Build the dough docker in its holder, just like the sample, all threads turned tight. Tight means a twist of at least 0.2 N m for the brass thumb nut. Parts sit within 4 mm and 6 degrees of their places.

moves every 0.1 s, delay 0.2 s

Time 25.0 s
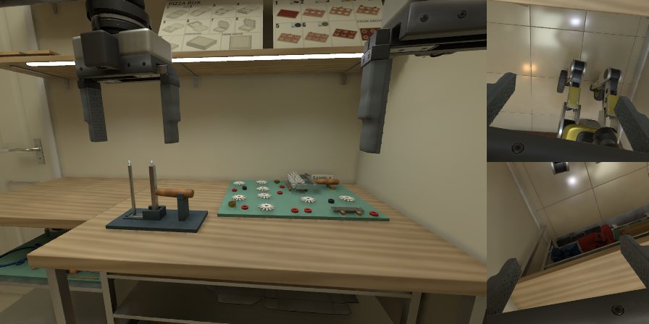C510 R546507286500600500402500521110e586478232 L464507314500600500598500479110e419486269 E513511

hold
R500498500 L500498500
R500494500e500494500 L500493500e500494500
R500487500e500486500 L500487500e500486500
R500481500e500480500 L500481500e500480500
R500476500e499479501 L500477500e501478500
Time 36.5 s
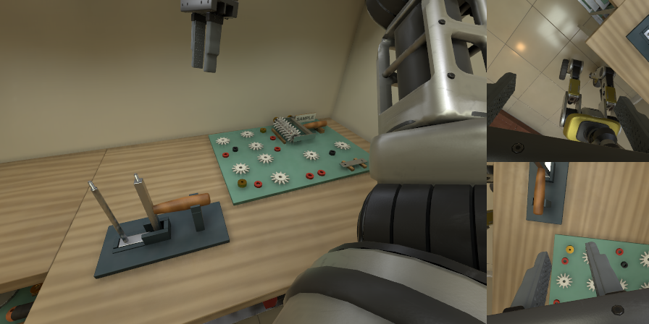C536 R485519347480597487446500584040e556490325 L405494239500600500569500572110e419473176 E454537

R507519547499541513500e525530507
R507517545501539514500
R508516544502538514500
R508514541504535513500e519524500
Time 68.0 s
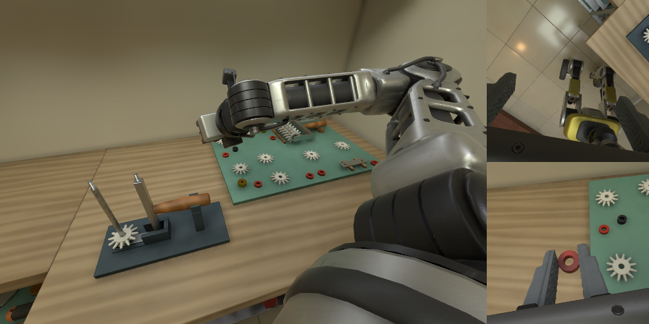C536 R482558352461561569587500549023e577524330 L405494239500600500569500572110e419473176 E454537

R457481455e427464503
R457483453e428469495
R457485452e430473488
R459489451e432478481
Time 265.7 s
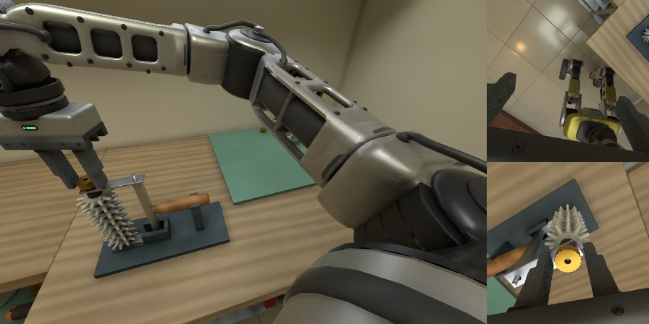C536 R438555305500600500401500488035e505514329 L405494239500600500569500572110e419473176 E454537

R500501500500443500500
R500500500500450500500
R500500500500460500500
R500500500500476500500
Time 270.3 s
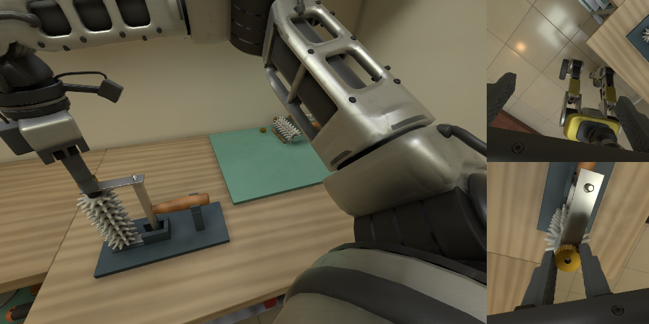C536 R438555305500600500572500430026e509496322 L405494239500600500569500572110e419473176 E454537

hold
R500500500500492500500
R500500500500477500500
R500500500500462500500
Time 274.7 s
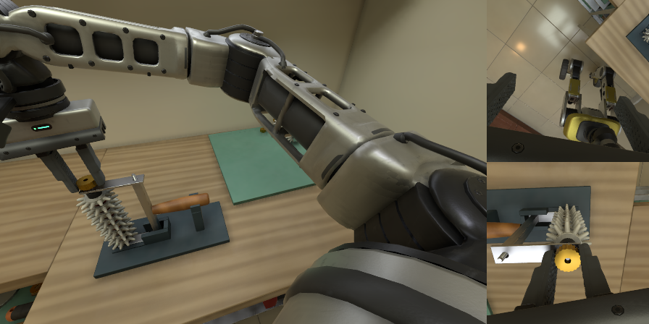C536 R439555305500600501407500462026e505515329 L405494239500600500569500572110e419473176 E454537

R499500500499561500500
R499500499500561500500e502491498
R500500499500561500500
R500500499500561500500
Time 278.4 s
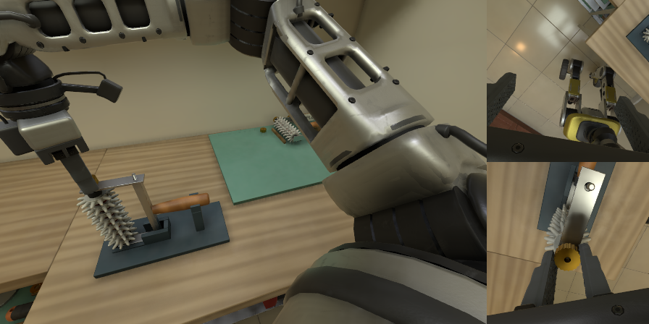C536 R438555305500600500572500431026e508497323 L405494239500600500569500572110e419473176 E454537

R501500500500501500514
hold
R500500500
hold
R500499500
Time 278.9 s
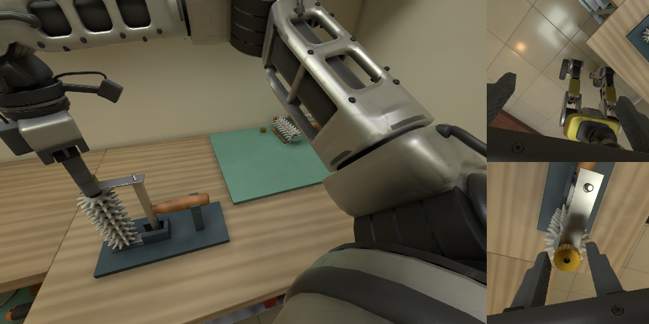C536 R438555305500600500572500430040e509497323 L405494239500600500569500572110e419473176 E454537

R501494501
R503489504
R510489516502498499500
R520492530504496498500
R528500542506494497500
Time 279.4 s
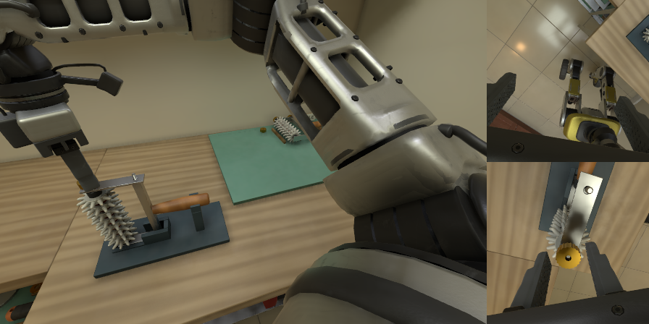C536 R439552306500600500572500430040e509496323 L405494239500600500569500572110e419473176 E454537

R533506549508492496500
R535510552508492496500
R536510554508492496500
R536511554508492496500e532506510
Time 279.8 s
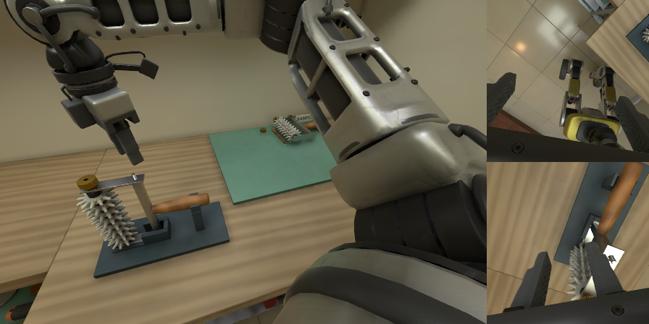C536 R451553324504599510578503438040e519496327 L405494239500600500569500572110e419473176 E454537

R536511554509492496500
R536512553509491496500
R536512554509491495500
R535513554509491495500
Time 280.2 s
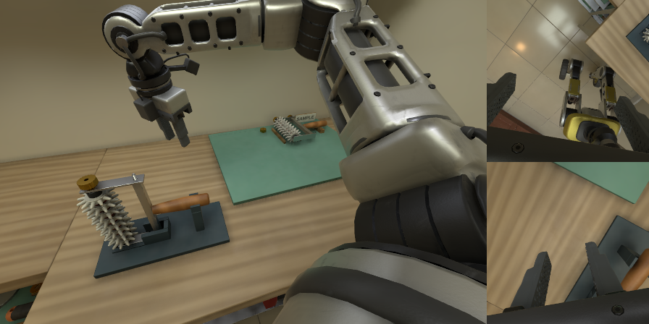C536 R467558347507597522585506448040e533500332 L405494239500600500569500572110e419473176 E454537

R535513554510491496500
R534513553510491496500
R534514553510491496500
R534515553508493496500
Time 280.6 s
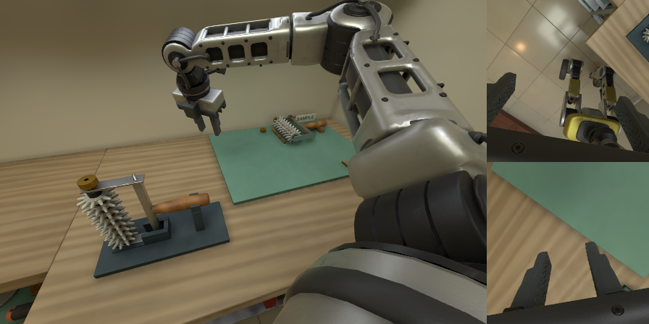C536 R482563370509593536592506461040e545506335 L405494239500600500569500572110e419473176 E454537

R534515552507494497500
R534516552506494497500e518522502
R534517552506494498500
R534518552506495498500
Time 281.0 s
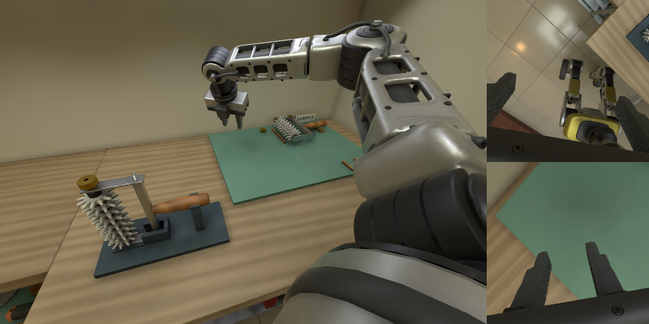C536 R496570393510588547596505472040e555512336 L405494239500600500569500572110e419473176 E454537

R533518551507494497500
R533519551507494497500
R532520550507494498500
R528519545507494498500
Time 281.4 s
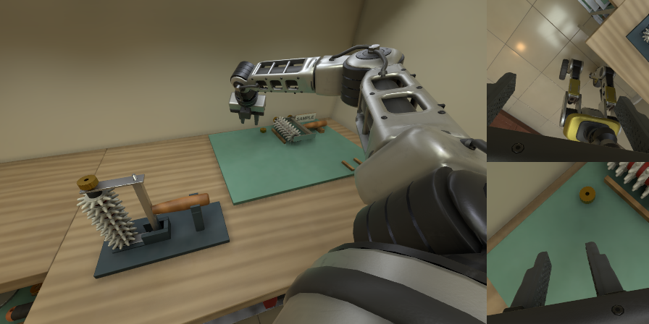C536 R510577415509583555598502481040e559520337 L405494239500600500569500572110e419473176 E454537

R523516537506495498500
R515511526504496499500
R508507517503498500500
R503503509502499500500
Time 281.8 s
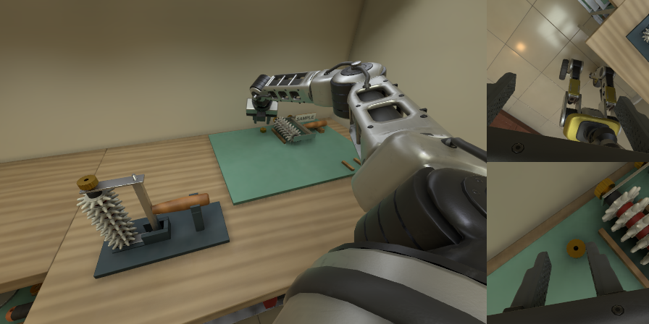C536 R523585432508578562599500488040e556526338 L405494239500600500569500572110e419473176 E454537

hold
hold
hold
hold
R499504500
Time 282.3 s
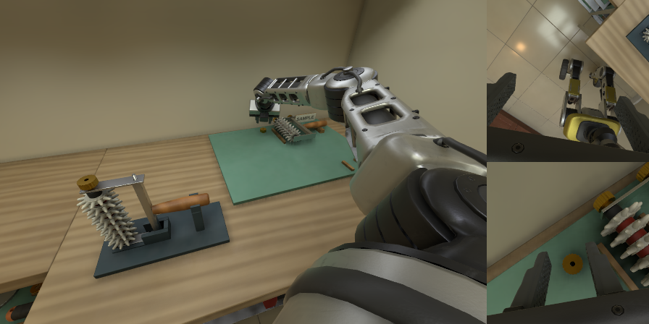C536 R524586436507577564599500490040e554528339 L405494239500600500569500572110e419473176 E454537

R500510500
R500517500
R500520500
R500518500
R500512500
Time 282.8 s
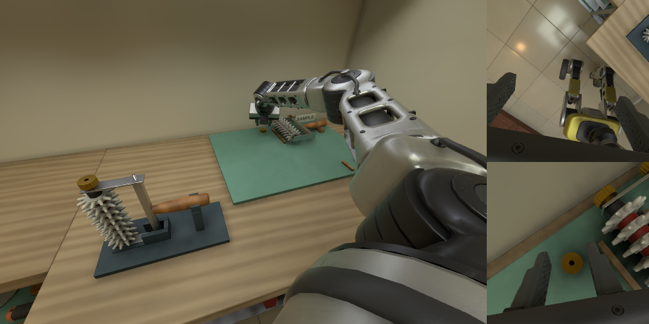C536 R524590436507577564599500490040e553530339 L405494239500600500569500572110e419473176 E454537

R500506500
R500503500
hold
hold
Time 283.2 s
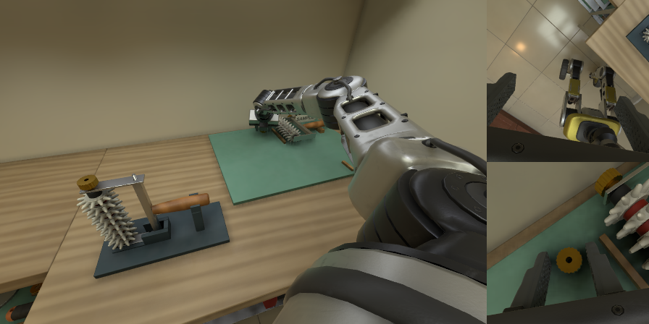C536 R524596436507577564599500490040e552533339 L405494239500600500569500572110e419473176 E454537

R500500500500500500480
hold
hold
hold
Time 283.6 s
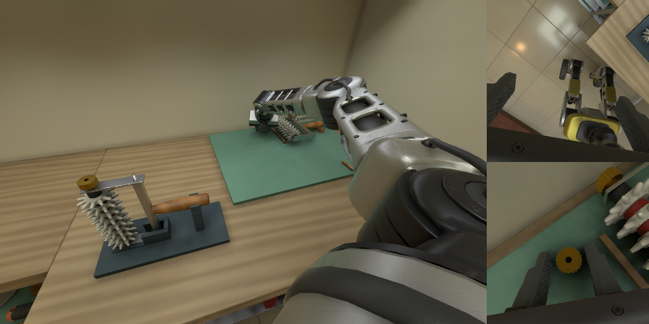C536 R524596436507577564599500490026e552533339 L405494239500600500569500572110e419473176 E454537

R500500500500500500492
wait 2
R499494499
R498486497
R494476489e512483497
R489471478500499500500e522481494
R482471465499498500500e528487492
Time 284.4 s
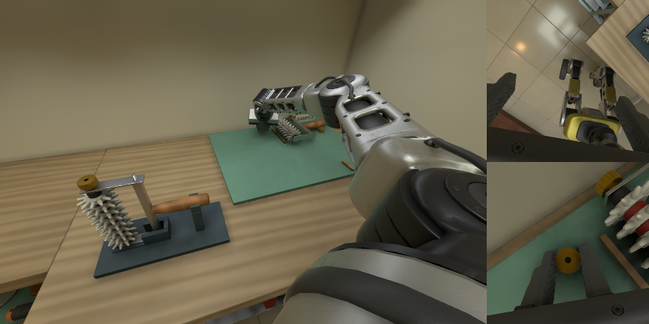C536 R523594435507577564599500490026e553531339 L405494239500600500569500572110e419473176 E454537

R477473456499498500500
R474475451500498500500
R472475449500498500500
R472475448500498500500
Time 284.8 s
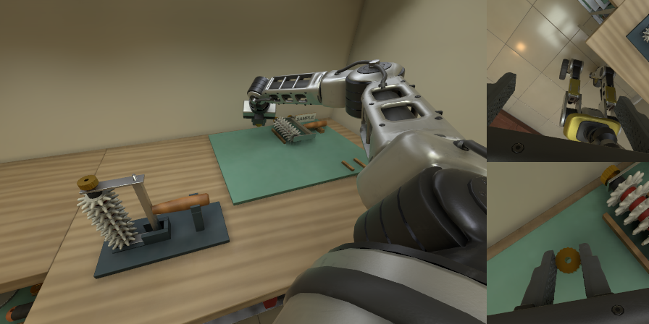C536 R517582422505577564600500492026e563525336 L405494239500600500569500572110e419473176 E454537

R472476447499498500500
R472476447499498500500
R472477447499498500500e495487500
R471477447499497500500
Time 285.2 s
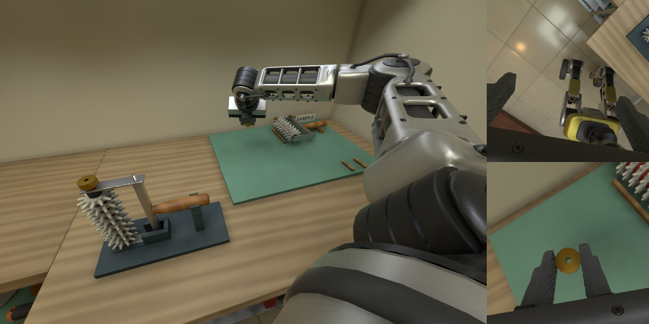C536 R505571400503576564600500495026e569523334 L405494239500600500569500572110e419473176 E454537

R471478447500497500500
R471479446500497499500
R471479446499497499500e474478503
R470480445499497500500e470473501
